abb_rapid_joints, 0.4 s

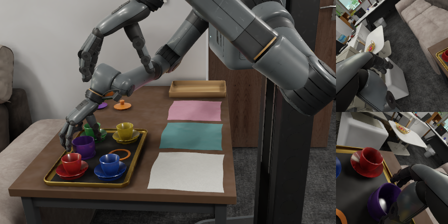R joints 35 18 -56 91 15 -64 41, 571 60 52, 1 0 -100, 89 45 1, 91, tips 17 -7 124, 28 100 125, 6 100 125, -13 41 66. L joints -11 66 47 132 78 -97 21, 415 442 389, 0 0 -100, -100 0 0, 96, tips 17 13 122, 29 -106 123, 6 -107 125, -18 -107 121. Torso joints 659. Base. Camera 377 1150 584, -7 -92 -38, -99 9 -4
T_ROB_R: MoveAbsJ [35.0,18.2,-56.1,91.0,15.2,-63.8,41.2], vmax, fine, tool0;
T_ROB_R: g_MoveTo 91.0;
T_ROB_R: Set_thumb [16.7,-7.1,123.6];
T_ROB_R: Set_index [28.5,100.3,124.5];
T_ROB_R: Set_middle [5.6,100.5,124.7];
T_ROB_R: Set_ring [-13.1,40.6,66.2];
T_ROB_L: MoveAbsJ [-11.4,66.5,46.6,131.7,78.0,-96.6,21.2], vmax, fine, tool0;
T_ROB_L: g_MoveTo 96.0;
T_ROB_L: Set_thumb [16.9,12.7,121.9];
T_ROB_L: Set_index [29.1,-106.0,123.5];
T_ROB_L: Set_middle [5.6,-106.9,124.6];
T_ROB_L: Set_ring [-18.0,-107.0,121.0];
Set_torso [659.0];
Set_base [0.0,0.0,0.0];

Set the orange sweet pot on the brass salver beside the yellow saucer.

T_ROB_R: MoveAbsJ [34.3,21.6,-52.1,99.5,16.2,-71.3,42.2], vmax, fine, tool0;
T_ROB_R: g_MoveTo 90.6;
T_ROB_R: Set_thumb [16.8,-6.5,123.7];
T_ROB_R: Set_index [28.6,100.1,124.5];
T_ROB_R: Set_middle [5.6,100.2,124.6];
T_ROB_R: Set_ring [-13.2,40.6,66.3];
T_ROB_L: MoveAbsJ [-11.4,66.5,46.6,131.8,78.0,-96.7,21.3], vmax, fine, tool0;
